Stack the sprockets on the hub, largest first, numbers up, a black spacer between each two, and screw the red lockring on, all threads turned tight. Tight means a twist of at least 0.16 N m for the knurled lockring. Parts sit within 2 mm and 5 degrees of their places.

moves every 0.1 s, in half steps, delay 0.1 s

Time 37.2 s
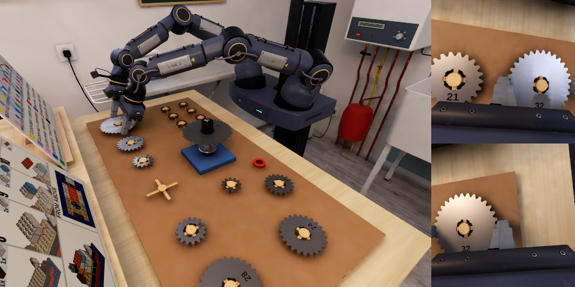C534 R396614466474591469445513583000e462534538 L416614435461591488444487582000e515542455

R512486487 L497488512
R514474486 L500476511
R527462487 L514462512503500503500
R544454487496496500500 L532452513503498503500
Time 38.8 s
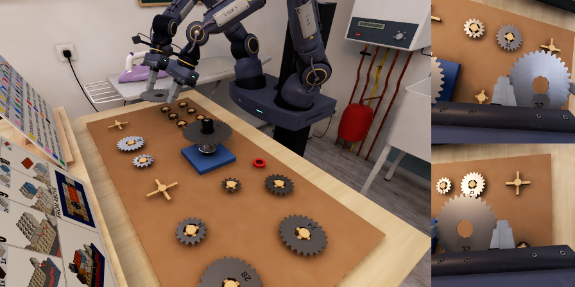C534 R439583464472588461435512575000e487499552 L463583436457588478436488576000e556493459

R556472488496494500500 L540470512
R539482490 L523480512503500503500
R524488488
L500494511
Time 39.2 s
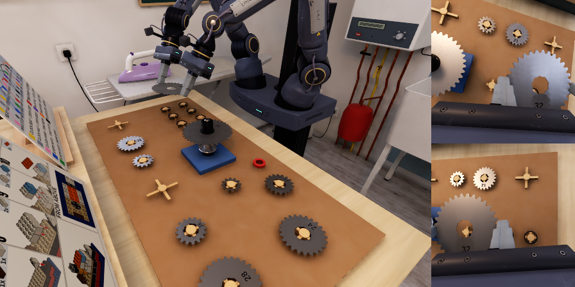C534 R449577464471587460433512574000e492495555 L473577437457587476434487574000e567488460

hold
hold
hold
L494496510 B500507500
B500519500
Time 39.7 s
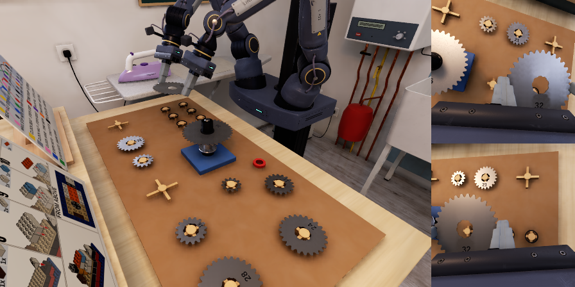C534 R449577464471587460433512573000e492495555 L474577437457587476434487574000e567488460

L498496506 B500533500
R517496485 B500545500
B500553500
B500557500
